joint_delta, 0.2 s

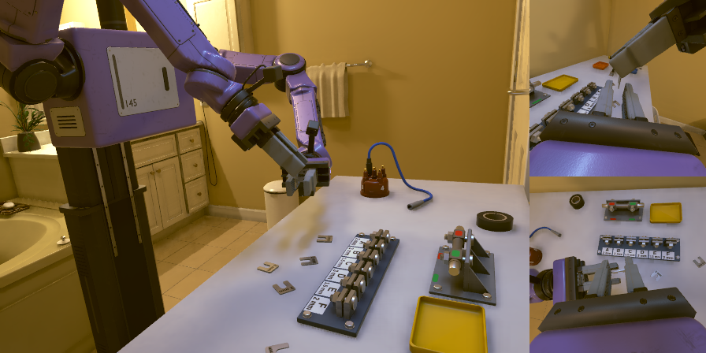R joints 145 4 22 119 35 21 127, 552 -96 176, 65 18 -74, 26 -97 -1, 27. L joints 84 24 57 84 78 -44 27, 547 -81 130, 27 -96 -1, -96 -27 -1, 20. Torso joints 762. Camera 827 -672 328, -49 83 -26, 87 49 -9

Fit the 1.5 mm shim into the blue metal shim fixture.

R502501499501501499500473 L504510497511498499499500
